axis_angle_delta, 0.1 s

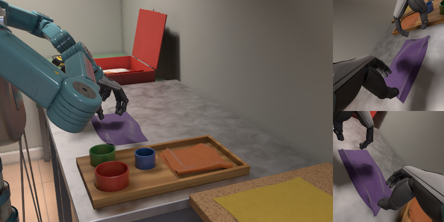R 402 -77 95, 1 0 -100, 94 34 1, 47, tips 15 16 124, 21 78 125, 4 77 125. L 397 122 90, 1 0 -100, -89 45 -1, 46, tips 15 -17 124, 21 -78 126, 4 -77 125. Base. Camera 152 -1176 498, 35 87 -34, 93 -37 0

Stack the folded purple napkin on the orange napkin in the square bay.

right position: 1.6 1.6 0.3; rotation: 0.01 0.03 1.00 9.3; gripper: 4.7; thumb: 0.0 -0.1 0.0; index: 0.0 0.1 0.0; middle: 0.0 0.1 0.0
left position: 0.1 -1.9 0.7; rotation: 0.00 0.00 -1.00 9.2; gripper: 4.7; thumb: 0.0 0.0 0.0; index: 0.0 0.0 0.0; middle: 0.0 0.0 0.0
base: 0.0 0.0 0.0
